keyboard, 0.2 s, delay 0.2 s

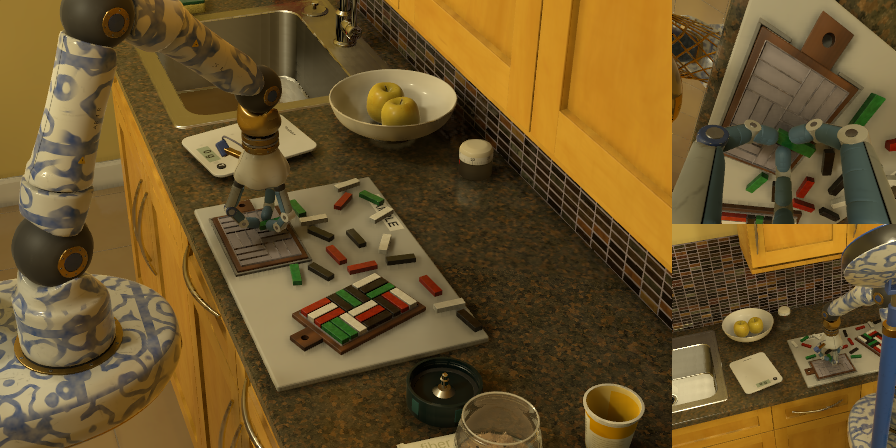R -126 1016 1567, 0 100 0, 95 0 33, 15, tips 0 -16 132, 14 7 133, -14 7 133. Base. Camera 1056, 0 54 84, 100 1 0

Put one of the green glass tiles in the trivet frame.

> f4 e1 x15
